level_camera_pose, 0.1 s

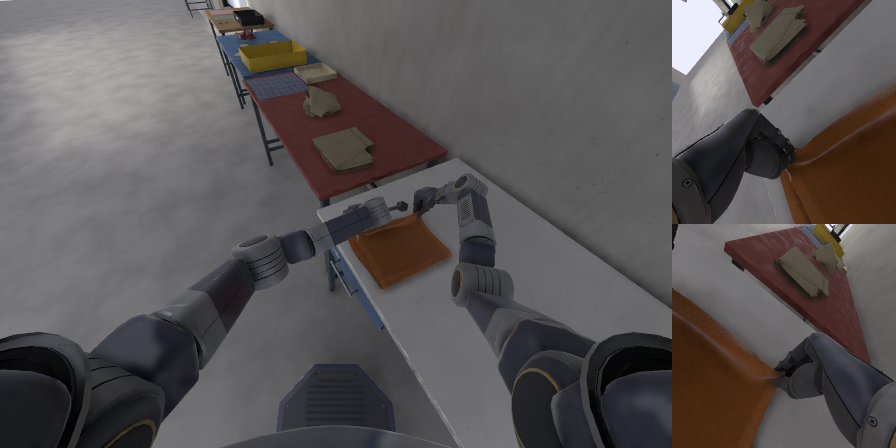R 312 641 564, 0 100 0, -44 0 90, 0, tips 14 37 125, 22 53 127, 2 51 126, -13 47 122, -27 49 109. L 82 641 491, 0 100 -1, 31 -1 -95, 0, tips 16 -36 124, 22 -50 125, 3 -48 125, -13 -47 122, -27 -49 109. Base. Head 0 52. Camera 1482, 0 79 62, 100 0 0
R578660391500600500456500590000t500500500i500500500m500500500r500500500l500500500 L520660373500600499531499405000t500500500i500500500m500500500r500500500l500500500 B500500500 E500500

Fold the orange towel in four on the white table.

R579657390500600500456500590000t507544474i496472486m503489493 L521658372500600499531499405000t505461479i497525487m502512493 E499500
